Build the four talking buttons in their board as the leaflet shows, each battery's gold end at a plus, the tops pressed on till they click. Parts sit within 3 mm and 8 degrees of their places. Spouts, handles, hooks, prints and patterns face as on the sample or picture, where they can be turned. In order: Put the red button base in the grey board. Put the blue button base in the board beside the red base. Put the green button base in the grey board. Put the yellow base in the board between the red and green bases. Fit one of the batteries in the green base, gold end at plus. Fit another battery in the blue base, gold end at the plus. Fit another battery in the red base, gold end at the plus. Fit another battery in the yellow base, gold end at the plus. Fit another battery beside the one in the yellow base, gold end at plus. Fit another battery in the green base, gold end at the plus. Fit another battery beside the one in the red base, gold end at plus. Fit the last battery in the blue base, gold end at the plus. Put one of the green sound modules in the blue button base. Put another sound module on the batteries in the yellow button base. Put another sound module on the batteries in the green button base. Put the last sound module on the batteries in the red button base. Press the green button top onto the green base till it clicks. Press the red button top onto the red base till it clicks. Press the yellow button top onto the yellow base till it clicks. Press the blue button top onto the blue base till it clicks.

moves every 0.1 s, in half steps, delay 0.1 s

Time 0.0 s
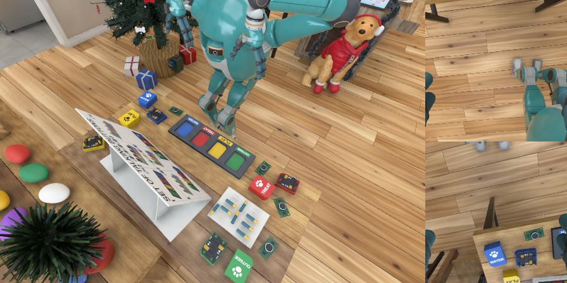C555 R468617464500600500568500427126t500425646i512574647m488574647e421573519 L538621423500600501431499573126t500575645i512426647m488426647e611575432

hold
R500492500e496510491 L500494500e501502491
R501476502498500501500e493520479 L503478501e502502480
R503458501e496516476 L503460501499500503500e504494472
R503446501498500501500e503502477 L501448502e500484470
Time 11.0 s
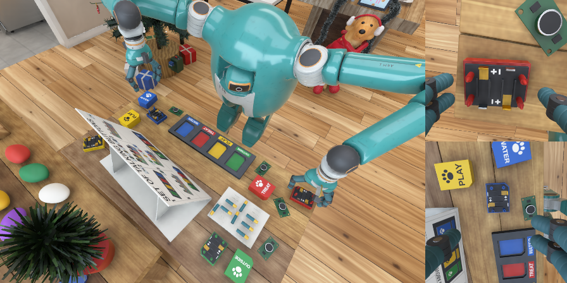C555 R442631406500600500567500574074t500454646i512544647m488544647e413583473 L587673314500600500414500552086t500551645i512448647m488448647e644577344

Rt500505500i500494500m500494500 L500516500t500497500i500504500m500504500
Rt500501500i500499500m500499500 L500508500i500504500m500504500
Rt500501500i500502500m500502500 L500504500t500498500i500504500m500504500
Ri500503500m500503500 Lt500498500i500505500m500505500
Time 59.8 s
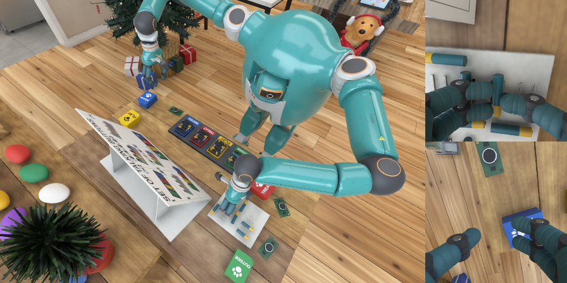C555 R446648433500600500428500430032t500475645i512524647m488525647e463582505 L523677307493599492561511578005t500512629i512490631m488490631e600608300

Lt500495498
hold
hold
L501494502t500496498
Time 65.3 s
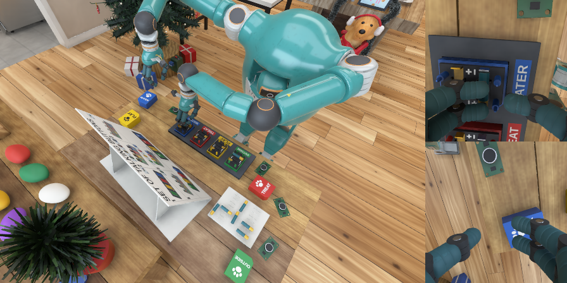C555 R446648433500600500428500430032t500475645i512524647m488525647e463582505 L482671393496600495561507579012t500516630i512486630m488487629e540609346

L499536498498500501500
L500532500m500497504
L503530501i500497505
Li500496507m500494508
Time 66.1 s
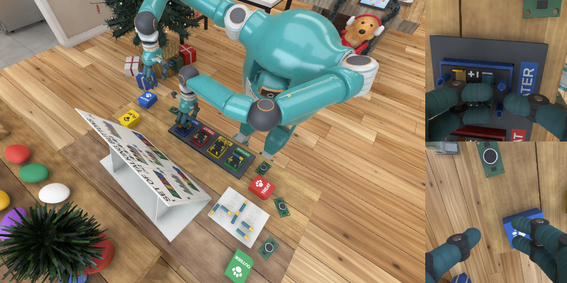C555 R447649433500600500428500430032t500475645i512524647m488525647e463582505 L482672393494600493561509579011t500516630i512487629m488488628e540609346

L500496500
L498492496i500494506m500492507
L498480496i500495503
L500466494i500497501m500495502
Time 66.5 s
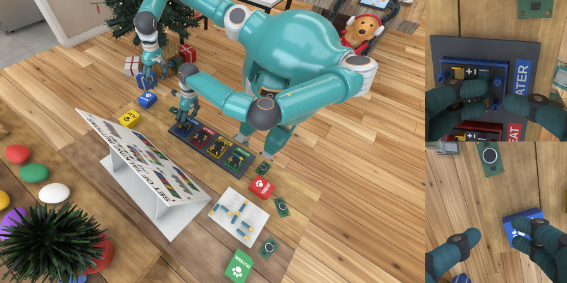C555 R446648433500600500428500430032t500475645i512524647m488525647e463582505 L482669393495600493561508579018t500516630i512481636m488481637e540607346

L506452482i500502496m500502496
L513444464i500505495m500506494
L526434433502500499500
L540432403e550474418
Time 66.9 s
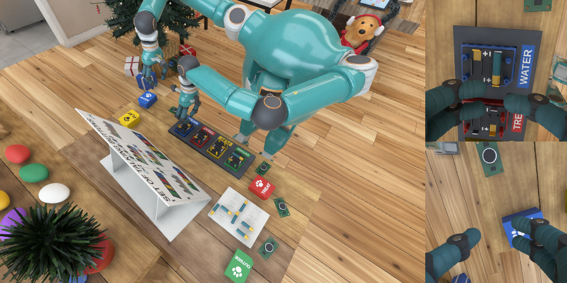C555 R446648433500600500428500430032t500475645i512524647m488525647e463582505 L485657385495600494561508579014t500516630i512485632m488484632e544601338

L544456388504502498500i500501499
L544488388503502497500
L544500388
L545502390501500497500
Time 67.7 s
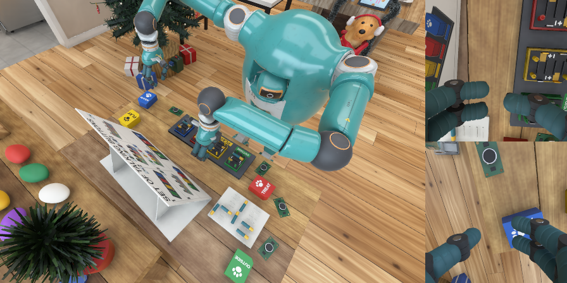C555 R446648433500600500428500430032t500475645i512524647m488525647e463582505 L505651334498600498562503579013t500516630i512485631m488485631e574600309

L547516389501500497500
L547534389501500497500
L545566390501500497500
L543590395
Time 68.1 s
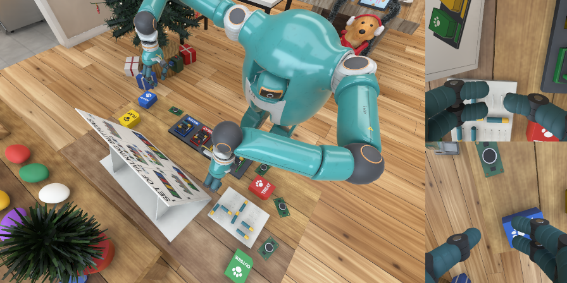C555 R446648433500600500428500430032t500475645i512524647m488525647e463582505 L514659313499600500562501579013t500516630i512485631m488485631e589603303

L534580421
L520548450500502500500
L509520479
L504508494
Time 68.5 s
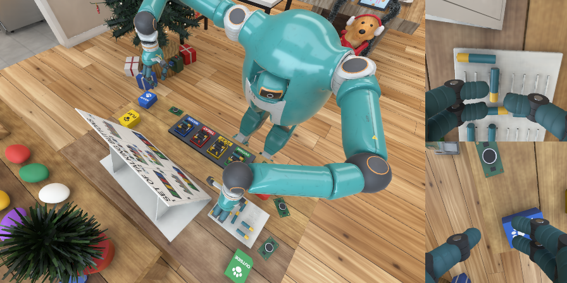C555 R446648433500600500428500430032t500475645i512524647m488525647e463582505 L518671301500600501563500578013t500516630i512485631m488485631e594608301

hold
hold
L498506501499498498500
L498514501
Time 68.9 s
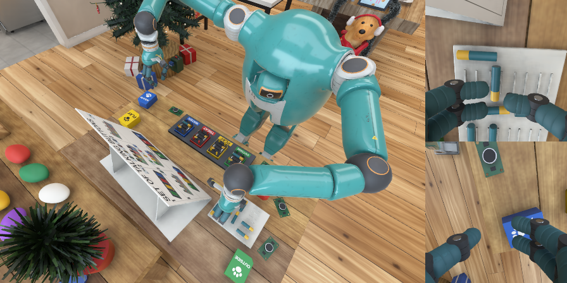C555 R446648433500600500428500430032t500475645i512524647m488525647e463582505 L518671301500600500562500578013t500516630i512485631m488485631e594609302

L498522501
L500526500
L501522502
L501516502
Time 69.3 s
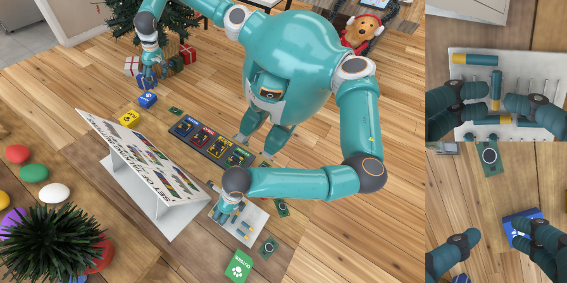C555 R446648433500600500428500430032t500475645i512524647m488525647e463582505 L518676301500600500562500578013t500516630i512485631m488485631e593611302

L498510501
hold
L500500500
Lt500496500i500504500m500505500
Li500505500
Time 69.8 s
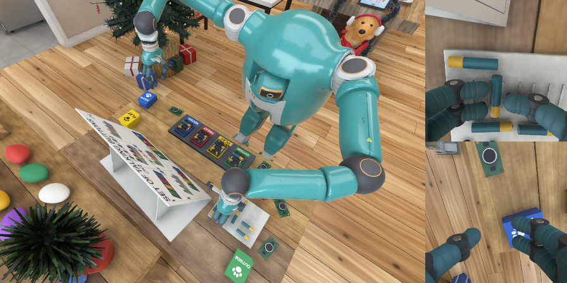C555 R446648433500600500428500430032t500475645i512524647m488525647e463582505 L518677301500600500562500578013t500516630i512486631m488485631e593612302

Lt500496500i500505500m500506500
L500502500t500496500i500505500m500506499
Lt500501500i500501500m500501499
Lt500499498i500502498m500502498
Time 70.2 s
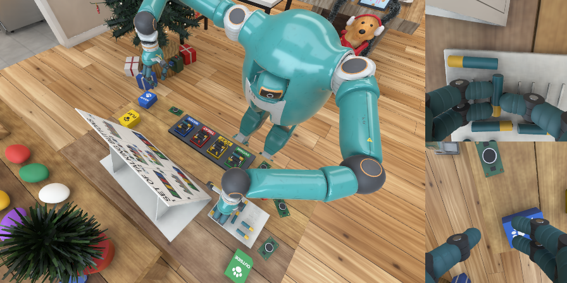C555 R446648433500600500428500430032t500475645i512524647m488525647e463582505 L518677301500600500562500578005t500512630i512490631m488490632e593611302

Lt500498497
hold
Lt500497498i500503499m500503499
Lt500496499
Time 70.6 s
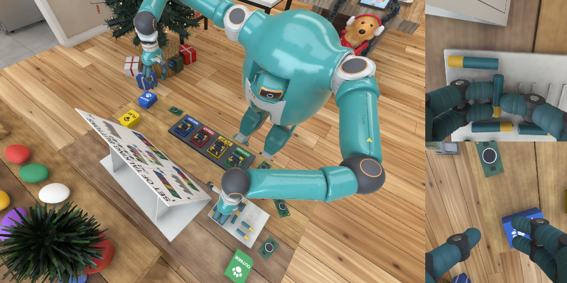C555 R446648433500600500428500430032t500475645i512524647m488525647e463582505 L518677301500600500562500578005t500512629i512490630m488490630e593612302

Lt500496498i500504499m500504499
L500500500i500504498
L500494500
L500486500
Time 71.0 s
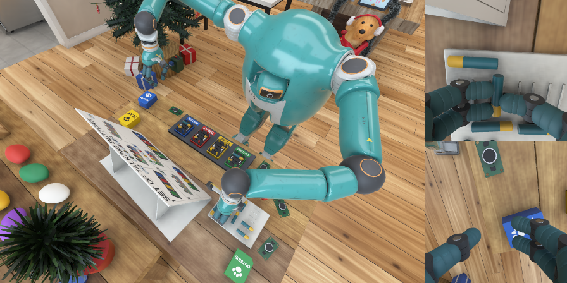C555 R446648433500600500428500430032t500475645i512524647m488525647e463582505 L518677301500600500562500578005t500512629i512490631m488490631e593611302

L500472500
L499460503
L494452518
L488446538498500501500
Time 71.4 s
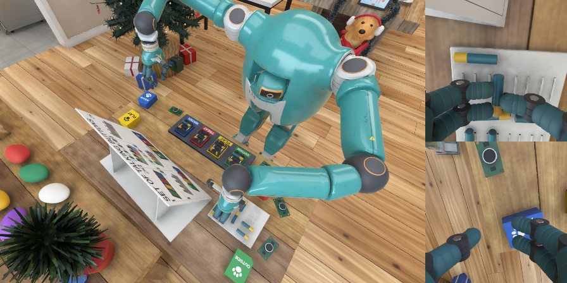C555 R446648433500600500428500430032t500475645i512524647m488525647e463582505 L518670302500600500562500578005t500512629i512490630m488491631e593608302

L475450575494500502500
L466460610492500501500
L463478624492500501500
L464492626492498501500
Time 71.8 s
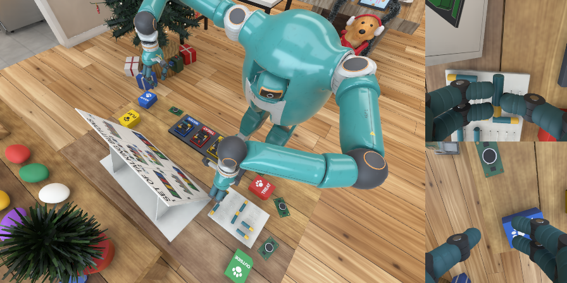C555 R446648433500600500428500430032t500475645i512524647m488525647e463582505 L513661320499600495562504578005t500512629i512490630m488491631e585604304

L464500626492498501500
L464500626492500501500t500495497m500504498
L464498626494500502500
L465498623494500502500
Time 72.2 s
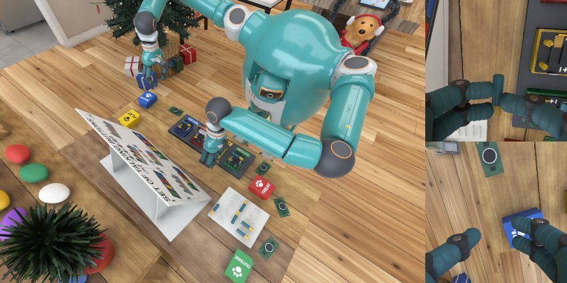C555 R446648433500600500428500430032t500475645i512524647m488525647e463582505 L505661350498599488561511578005t500512629i512490630m488491631e567605313

L466500625492500501500
L465502619492500501500
L475512591494500502500
L486520556
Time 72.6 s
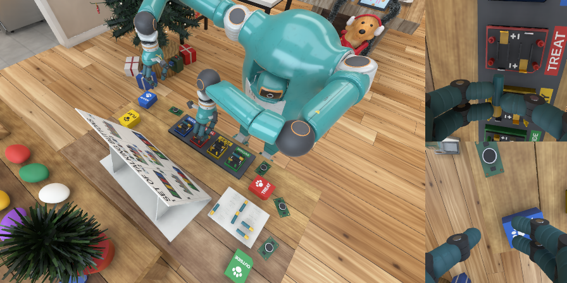C555 R446648433500600500428500430032t500475645i512524647m488525647e463582505 L498661372497598482561516577005t500512629i512490630m488491631e551605328

L493514525
L498506505500500500500
hold
hold
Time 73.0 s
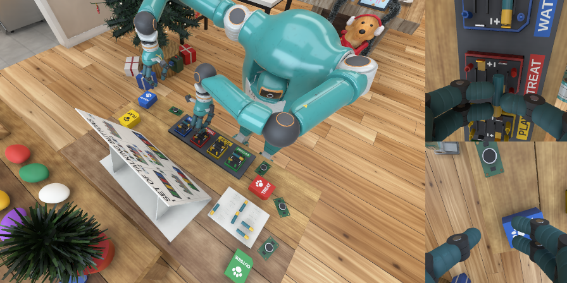C555 R446648433500600500428500430032t500475645i512524647m488525647e463582505 L497664377496598481561517577005t500512629i512490630m488491631e549606331

hold
L500500500
L500508500
L502522499
L504530498
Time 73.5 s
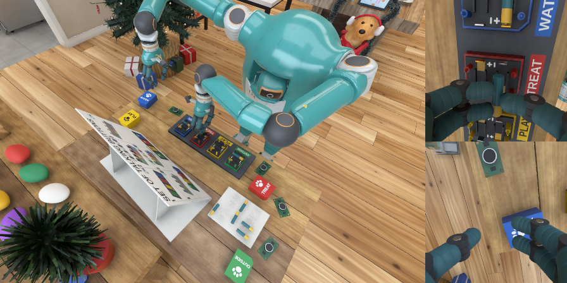C555 R446648433500600500428500430032t500475645i512524647m488525647e463582505 L498667377496598481561517577005t500512629i512490630m488491631e549607331

L502526499
L502518499
L500512500
L498506501
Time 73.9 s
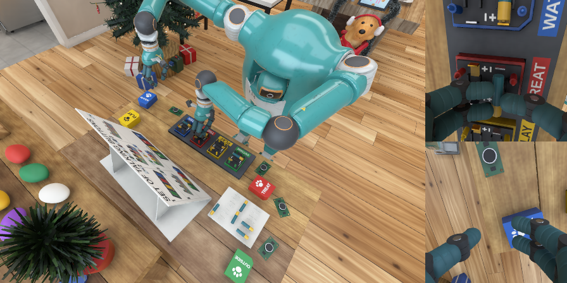C555 R446648433500600500428500430032t500475645i512524647m488525647e463582505 L498670376496598481561517577005t500512629i512490630m488491631e549610331

L496504502
L497504503
L499506503
L500508500
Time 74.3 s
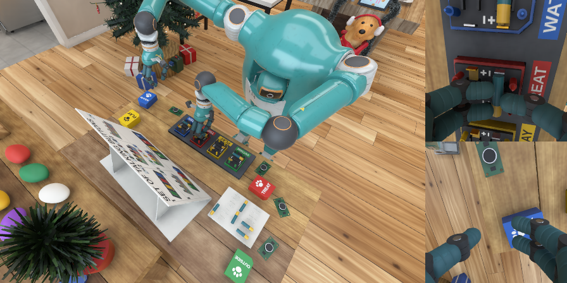C555 R446648433500600500428500430032t500475645i512524647m488525647e463582505 L497671377496598481561517577005t500512629i512490630m488491631e549610331

L501510497
L502508499
hold
hold
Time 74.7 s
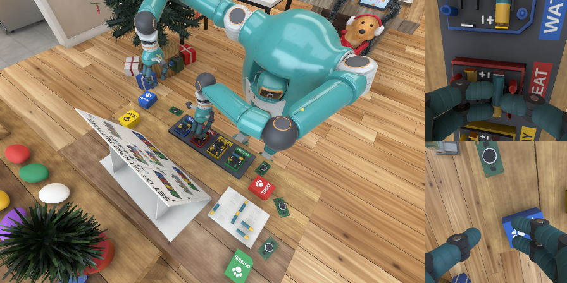C555 R446648433500600500428500430032t500475645i512524647m488525647e463582505 L497672377496598481561517577005t500512629i512490630m488490631e549611331

L502502499t500497499i500502500m500502499
L502500499t500500501i500501500m500501500
L499496498t500502500i500499500m500499500
L502494499t500503500i500497500m500497500
L503488503509500505500t500504500i500496500m500496500
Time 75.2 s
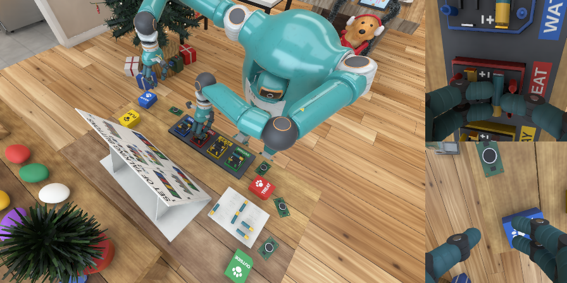C555 R446649433500600500428500430032t500475645i512524647m488525647e463582505 L497672377496598481561517577006t500513630i512490630m488490631e549610331

L507486506517500510500t500502500m500496500
L509490507519500503500i500498500
L509496511515500494500
L507502512508500494500i500499500
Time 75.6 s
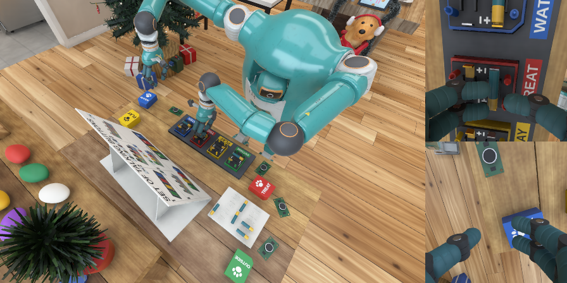C555 R446648433500600500428500430032t500475645i512524647m488525647e463582505 L499669378494600492561510579012t500516629i512486631m488486631e553612327

L503508507
L501516502
L499522498
L499530498
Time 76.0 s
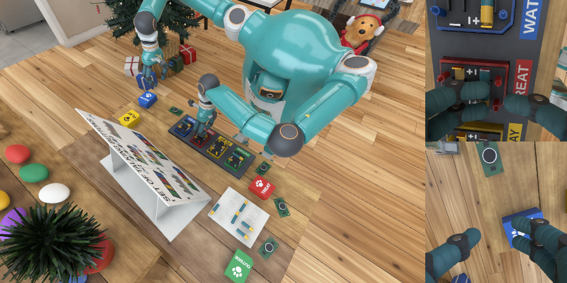C555 R446648433500600500428500430032t500475645i512524647m488525647e463582505 L500671380495600494561507579012t500516629i512486630m488486630e553613327

L499536498
L502532499499500498500i500498503
Lm500496506
Li500495507m500495508
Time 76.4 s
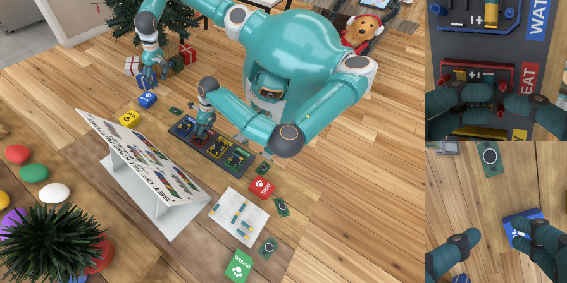C555 R446648433500600500428500430032t500475645i512524647m488525647e463582505 L499673379494600493561509579010t500516629i512489626m488489625e553614327

Li500494508m500494509
Lm500493509
L503512503i500493509m500492510
L503500501i500492509m500491510
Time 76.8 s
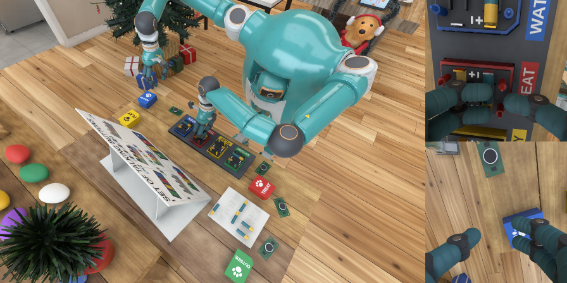C555 R446649433500600500428500430032t500475645i512524647m488525647e463582505 L499672379494600493561509579011t500516629i512487629m488488628e553613327

L502494499i500493508m500492509
L498490496m500492507
L498480496m500494504
L500466496i500499499
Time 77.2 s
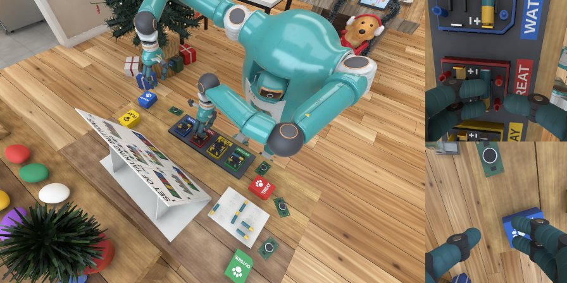C555 R446648433500600500428500430032t500475645i512524647m488525647e463582505 L499669379495600494561508579018t500516629i512481636m488480637e553611327

L506454484i500503496m500504496
L514456466i500504495m500506494
L525474431
L537492402498500501500i500502498
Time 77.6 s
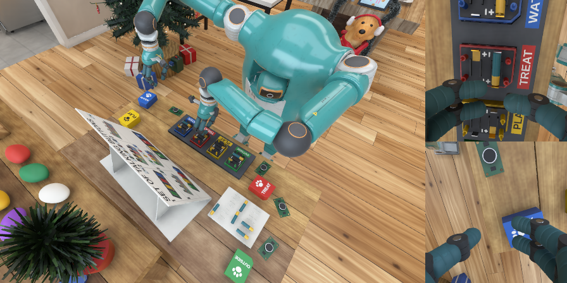C555 R446648433500600500428500430032t500475645i512524647m488525647e463582505 L503660369495600494561508579014t500516629i512485631m488485631e558607321

L545502390
L546502387
L545500390
L545500390498500501500
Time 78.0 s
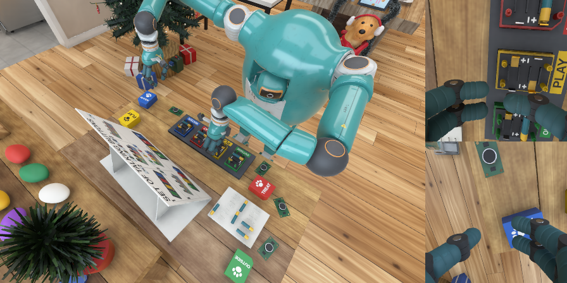C555 R446648433500600500428500430032t500475645i512524647m488525647e463582505 L512660348495600494561508579013t500516629i512485631m488485631e576606308

L545502390
L545502390
L544502388497500499500
L544502388
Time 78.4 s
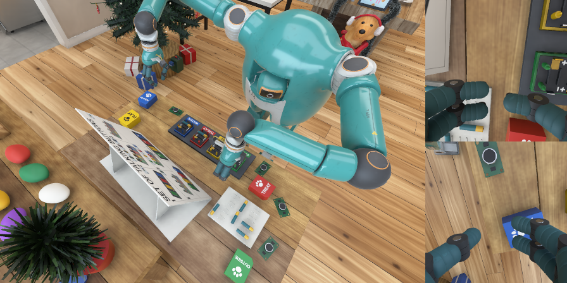C555 R446648433500600500428500430032t500475645i512524647m488525647e463582505 L521661323494600493561509579013t500516629i512485631m488485631e595604301

L545502390498500501500
L546504392498500501500
L545518390
L543536395
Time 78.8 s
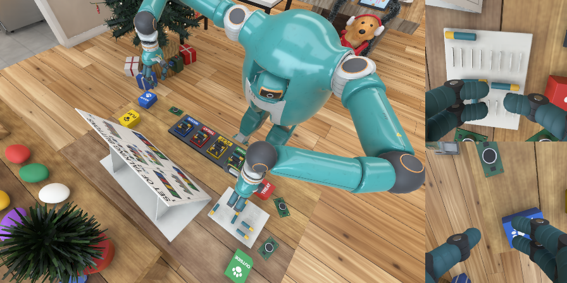C555 R446648433500600500428500430032t500475645i512524647m488525647e463582505 L530662300494600493561510579013t500516629i512485631m488485631e609603299

L532546421497500499500
L521544452
L510526478
hold
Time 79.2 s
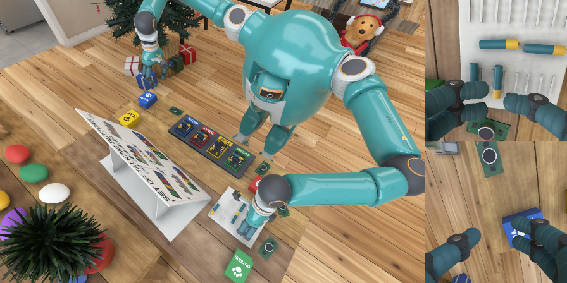C555 R446648433500600500428500430032t500475645i512524647m488525647e463582505 L535670288494600492561510579013t500516629i512485631m488485631e613606299

hold
hold
L497510503500502500500
L496518506
L496526506
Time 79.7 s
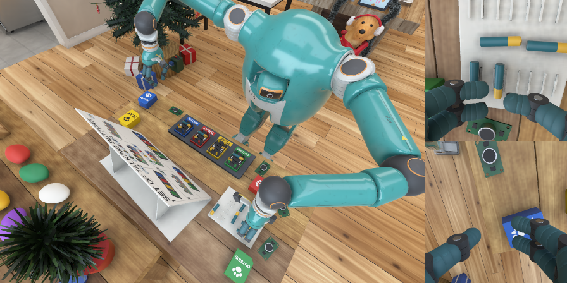C555 R446648433500600500428500430032t500475645i512524647m488525647e463582505 L535672288494599492561510578013t500516629i512485631m488485631e613606299

L497526503
L500524500
L502518499
L500510500
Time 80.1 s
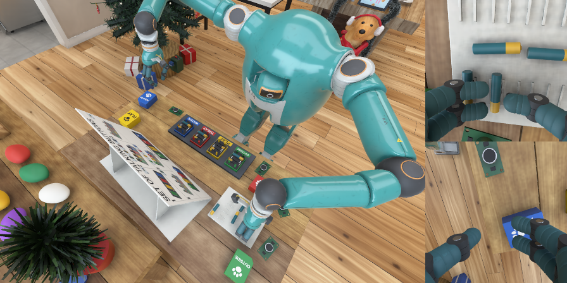C555 R446648433500600500428500430032t500475645i512524647m488525647e463582505 L535677288494599492561510578013t500516629i512485631m488485631e613609299

hold
hold
Lt500497500i500504500m500505500
Lt500496500i500505500
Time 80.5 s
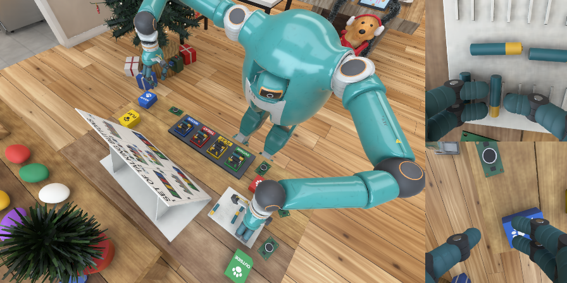C555 R446648433500600500428500430032t500475645i512524647m488525647e463582505 L534677288494599492561510578012t500515630i512486631m488486631e612609299

L500502500t500496500i500505500m500505500
Lt500496500i500505500m500505500
Lt500501500i500502500m500501500
Lt500500499i500501499m500502499
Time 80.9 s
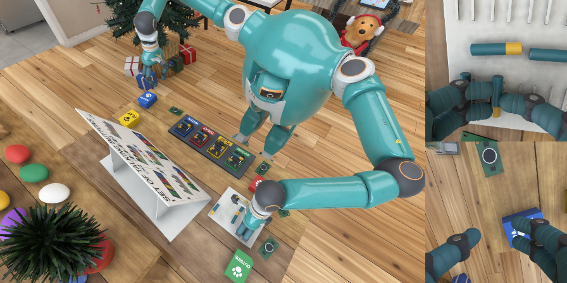C555 R446648433500600500428500430032t500475645i512524647m488525647e463582505 L534677288494599492561510578005t500512630i512490631m488490631e612609299

Lt500498498i500502498m500503498
Lm500502498
Lt500497499i500503499m500503499
Lt500496498m500504498
Li500504498
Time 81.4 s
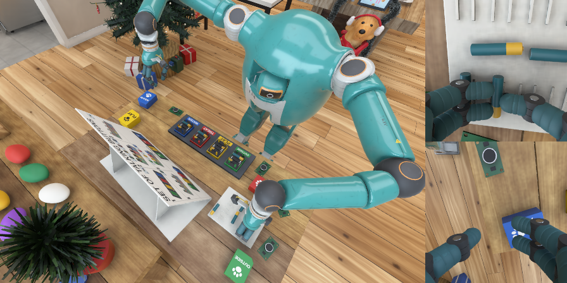C555 R446648433500600500428500430032t500475645i512524647m488525647e463582505 L534677288494599492561510578005t500512629i512490631m488490631e612609299

L501500502t500496498m500505498
L501494502i500505498
L499486503
L494472516
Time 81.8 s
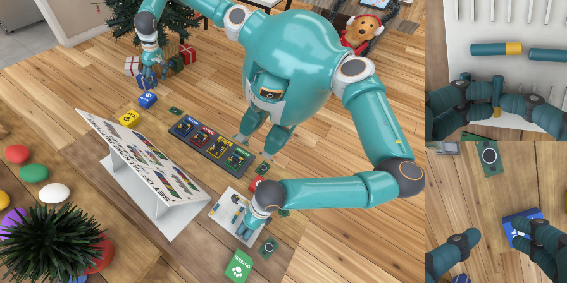C555 R446649433500600500428500430032t500475645i512524647m488525647e463582505 L535677289494600492561510578005t500512630i512491631m488491631e612608299

L488460538498500501500
L477450575
L469446606496500500500e463476500
L464450621495500498500
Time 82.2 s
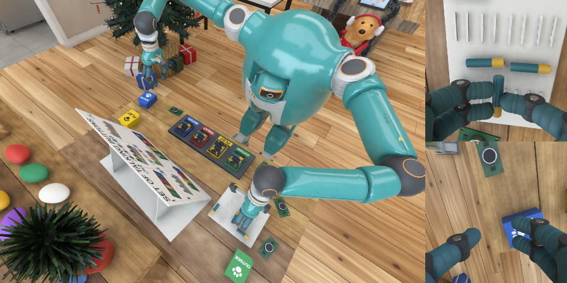C555 R446648433500600500428500430032t500475645i512524647m488525647e463582505 L531668300494599490561511578004t500512630i512491631m488491631e608604299

L463458624t500495497
L465476623497500499500
L465492623496500500500
L465500623495498498500
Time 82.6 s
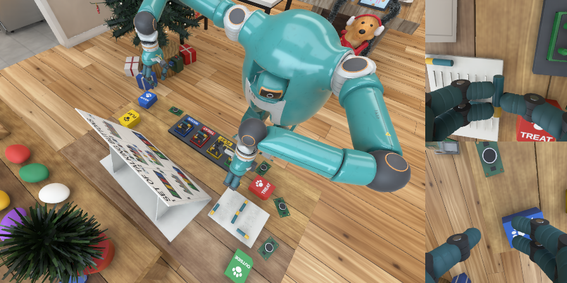C555 R446648433500600500428500430032t500475645i512524647m488525647e463582505 L524661327495599486562514577004t500512630i512491631m488491631e592604302

L466500625
L466500625497500499500
L467502618497500499500
L474510589
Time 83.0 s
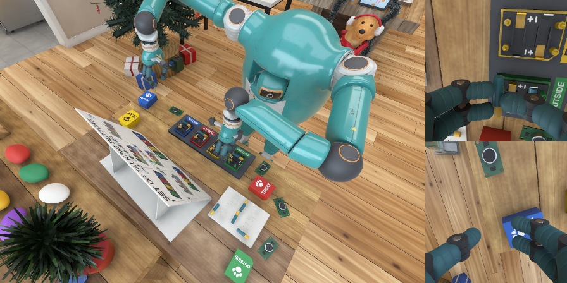C555 R446648433500600500428500430032t500475645i512524647m488525647e463582505 L517661354496598482562517577004t500512630i512491631m488491631e570606312

L486520554499500498500
L495516524
hold
L500500500501500502500
